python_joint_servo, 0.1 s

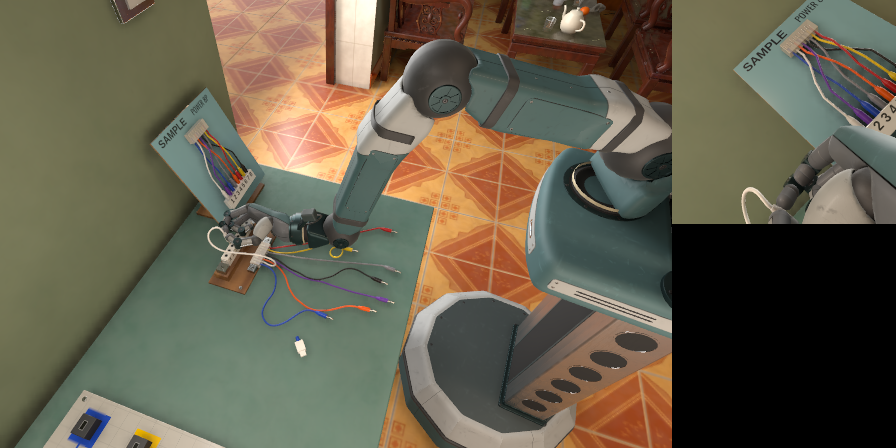R joints -23 68 97 -73 89, 680 301 94, 50 87 -4, 87 -50 -1, 0, tips 18 37 106, 19 55 108, 6 46 62. Torso joints 629. Base. Camera 291 617 704, 26 -57 -78, -91 -42 1
arm.servo_j([-0.402, 1.189, 1.698, -1.275, 1.557])
arm.gripper.move(0.000)
arm.move_thumb(0.018, 0.037, 0.106)
arm.move_index(0.019, 0.055, 0.108)
arm.move_middle(0.006, 0.046, 0.062)
torso.move(0.629)
base.move(0.000, 0.000, 0.000)

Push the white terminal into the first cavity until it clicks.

arm.servo_j([-0.419, 1.233, 1.630, -1.258, 1.549])
arm.move_thumb(0.018, 0.043, 0.103)
arm.move_index(0.021, 0.047, 0.103)
